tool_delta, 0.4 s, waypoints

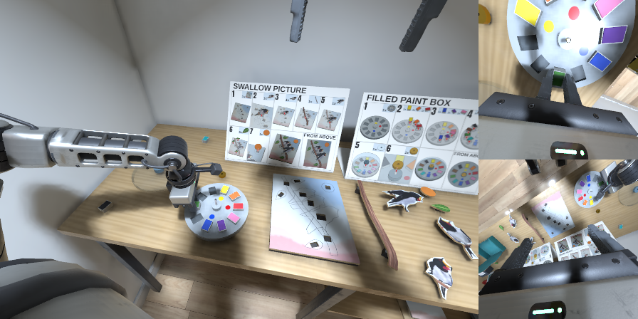R 127 35 257, 0 100 0, -91 0 42, 110. L -134 467 322, 5 100 7, -2 7 -100, 21. Base. Head 25 42. Camera 510, 0 67 74, 100 0 0

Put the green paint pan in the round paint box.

L501500505492496500479 B500500500
